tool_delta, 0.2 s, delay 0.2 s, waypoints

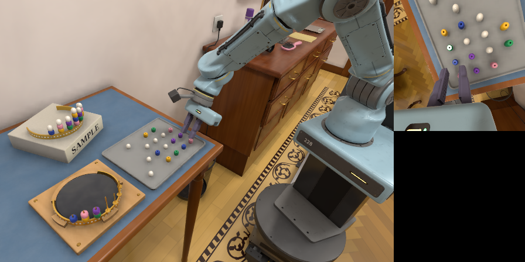R 15 448 578, -34 87 -35, -72 0 70, 20. Camera 1289, 6 61 79, 99 -10 0

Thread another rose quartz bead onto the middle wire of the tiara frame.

R466506488502498498499
